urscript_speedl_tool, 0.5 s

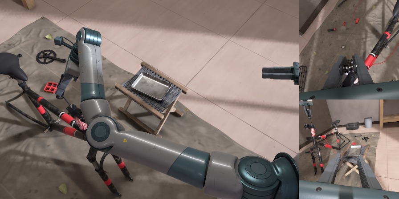R 534 1010 877, -94 26 23, 31 33 89, 45. L -341 900 694, -54 82 -19, -5 19 98, 28. Camera 1596, 1 81 58, 100 -1 0

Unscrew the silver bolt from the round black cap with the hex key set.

speedl(in_tool([0.000, 0.000, 0.000, 0.00, 0.00, 0.00]), a=5) # right
rq_move(166) # right
speedl(in_tool([0.001, 0.004, -0.006, 0.34, -0.01, -0.30]), a=5) # left
rq_move(255) # left
